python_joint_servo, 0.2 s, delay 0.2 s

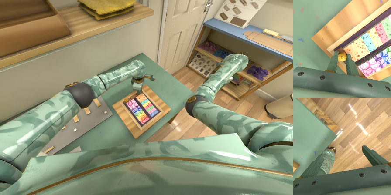R joints 44 -5 53 86 94 135 75, 438 -457 118, 0 0 -100, 0 -100 0, 110. L joints 64 -1 -80 53 89 -96 -25, 504 -3 72, 1 0 -100, -95 31 0, 22. Torso joints 415. Base. Camera 109 -8 636, 51 -6 -86, -11 -99 0
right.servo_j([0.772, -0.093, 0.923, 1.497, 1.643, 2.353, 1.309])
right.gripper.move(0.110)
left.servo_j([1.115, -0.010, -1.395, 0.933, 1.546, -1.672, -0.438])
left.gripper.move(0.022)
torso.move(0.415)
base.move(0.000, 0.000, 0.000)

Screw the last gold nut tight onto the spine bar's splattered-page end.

left.servo_j([1.117, -0.014, -1.390, 0.923, 1.553, -1.681, -1.306])
left.gripper.move(0.000)
